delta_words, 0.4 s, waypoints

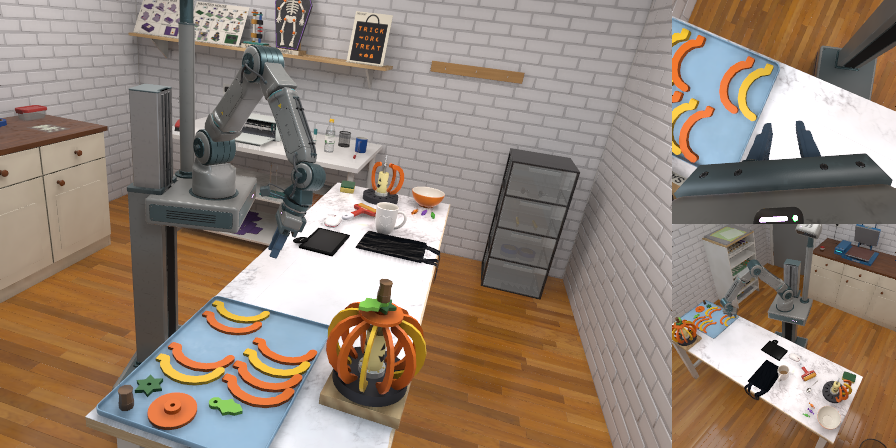R -104 582 1191, -33 94 -7, -21 0 98, 33. Base. Camera 738, 4 38 92, 99 -11 0

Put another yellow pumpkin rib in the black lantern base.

R right 1 B400500499
